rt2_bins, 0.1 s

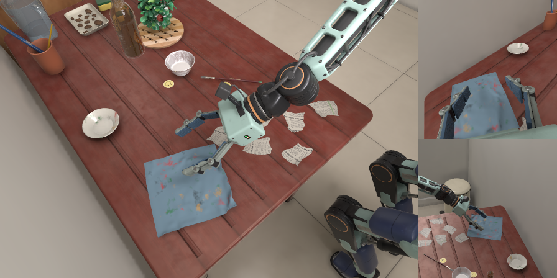R 507 506 87, 39 73 -57, 89 -46 1, 96. Camera 221 645 636, 43 -31 -85, -64 -77 -4

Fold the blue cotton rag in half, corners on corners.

0 136 128 116 128 127 132 138
